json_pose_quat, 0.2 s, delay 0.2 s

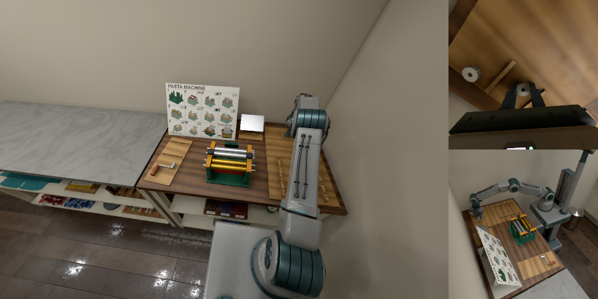R 731 -140 24, 0 0 -100, -77 64 0, 27. Base. Camera 1 161 657, 65 9 -75, 14 -99 0
{"arm": {"position": [0.731, -0.140, 0.024], "rotation": [0.000, -0.426, 0.905, 0.002], "gripper": 0.027}, "base": [0.000, 0.000, 0.000]}

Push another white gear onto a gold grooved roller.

{"arm": {"position": [0.708, -0.126, 0.055], "rotation": [0.000, -0.401, 0.914, 0.068], "gripper": 0.000}}
